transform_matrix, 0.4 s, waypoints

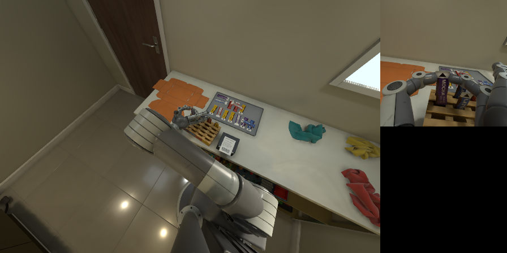R 488 388 978, 98 -22 -2, -21 -96 16, 23, tips 0 -26 158, 30 113 165, 0 20 160, -30 114 166. Base. Camera 0 184 1659, 45 21 -87, 41 -91 0
matrix: 0.052 -0.210 0.976 0.488 0.154 -0.964 -0.216 0.388 0.987 0.161 -0.018 0.978; gripper: 0.023; thumb: 0.000 -0.026 0.158; index: 0.030 0.113 0.165; middle: 0.000 0.020 0.160; ring: -0.030 0.114 0.166
base: 0.000 0.000 0.000

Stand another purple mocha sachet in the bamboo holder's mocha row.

matrix: 0.036 -0.206 0.978 0.489 0.107 -0.972 -0.209 0.390 0.994 0.112 -0.013 0.963; gripper: 0.019; thumb: 0.000 -0.024 0.157; middle: 0.000 0.018 0.159
